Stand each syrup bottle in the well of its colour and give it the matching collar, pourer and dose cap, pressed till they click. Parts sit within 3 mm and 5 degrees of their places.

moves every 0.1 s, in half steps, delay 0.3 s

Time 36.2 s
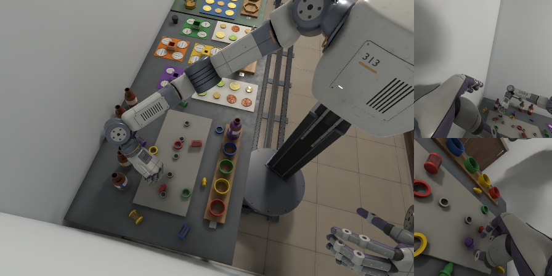C563 R458705315490597477592500461015t515526624i515568626m507544575r491540566l479539559e501645380 L572614265442552563581541541096t515511623i521396625m504396625r487395622l472397603e662666270

R501536502500510500500t500505500i500494500
R501540502
R498532501t500505500i500494500
R499516498t500504500i501493500
Rt500504500i501494500
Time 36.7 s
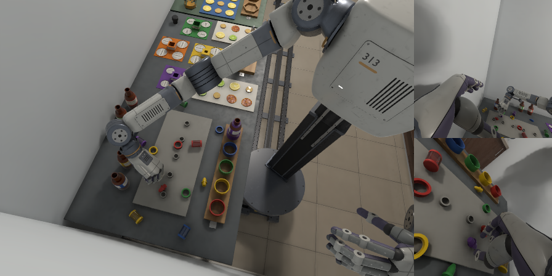C563 R458709315489597477591500458014t515527624i515567626m507544575r491540566l479539559e502646380 L572614265442552563581541541096t515511623i521396625m504396625r487395622l472397603e662666270

Rt500504500i501493500
Rt501504499i501494498
Rt501513495i502486494m500500497r499500498l500501498
Rt503521492i504479490r500500497l501500497
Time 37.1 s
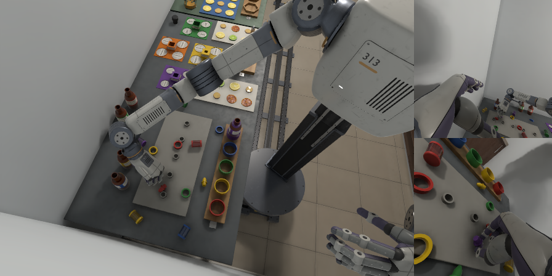C563 R458712315489597477590500457005t515532625i516559626m507544575r491540566l479539559e502646379 L572614265442552563581541541096t515511623i521396625m504396625r487395622l472397603e662666270

Rt502523491i504478490m500500497r500500497l501501497
Rm500500497r500500497l501501497
Rm500500497r500500497
Rt503521492i502478490m500500497r500500497l500500498
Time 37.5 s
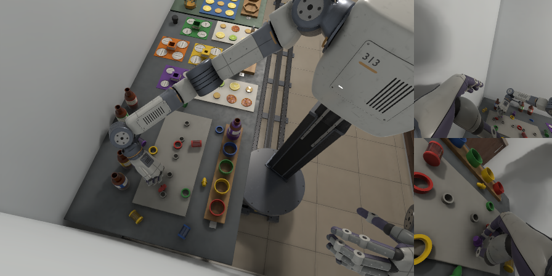C563 R458712314489597477590500457003t515533624i516557625m507544572r490540564l479539558e502646379 L572614265442552563581541541096t515511623i521396625m504396625r487395622l472397603e662666270

Rt505521492m500500497r500500497l500500498
hold
R503482503501502502500m500500497r500501497l500501498
R507456505500502503500
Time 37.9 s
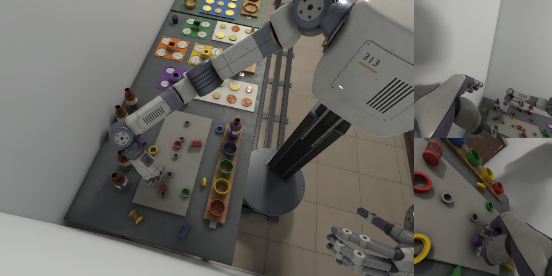C563 R458712314489597477590500457002t514534624i518557626m507544569r490540561l479540555e502646379 L572614265442552563581541541096t515511623i521396625m504396625r487395622l472397603e662666270

R518438511498506513500t503517494i502483493m500500497l500501498e508512580
R533438520496512520500t503510497i501490496r499501499
R545442525495516525500t503512497i501488496m500501498l500501499
R548442525493522535500t503515496i502486495r499501499
